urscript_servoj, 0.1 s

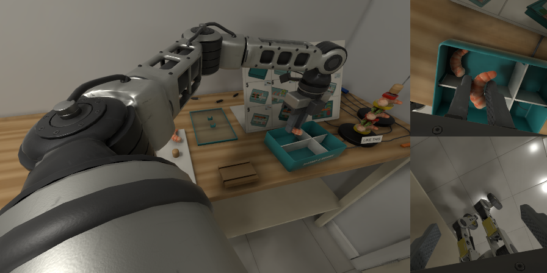R joints 150 64 -121 117 -58 101 -101, 329 -279 268, 0 0 -100, -50 -87 0, 110. L joints 95 44 -98 77 95 -86 111, 530 274 84, 0 0 -100, 98 -22 0, 21. Torso joints 396. Base. Head 59 43. Camera 83 71 415, 38 63 -68, 86 -51 0
servoj([2.6148, 1.1112, -2.1090, 2.0404, -1.0076, 1.7595, -1.7566]) # right
rq_move(0) # right
servoj([1.6657, 0.7657, -1.7147, 1.3483, 1.6558, -1.5081, 1.9291]) # left
rq_move(207) # left
set_torso([0.396])
set_base([0.000, 0.000, 0.0000])
set_head([1.0344, 0.7435])

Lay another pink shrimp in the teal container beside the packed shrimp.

servoj([2.6005, 1.1225, -2.1146, 2.0602, -1.0248, 1.7431, -1.7509]) # right
servoj([1.6291, 0.7700, -1.7177, 1.3413, 1.6371, -1.4750, 1.9409]) # left
rq_move(211) # left
set_torso([0.405])
set_base([0.000, 0.000, 0.0003])
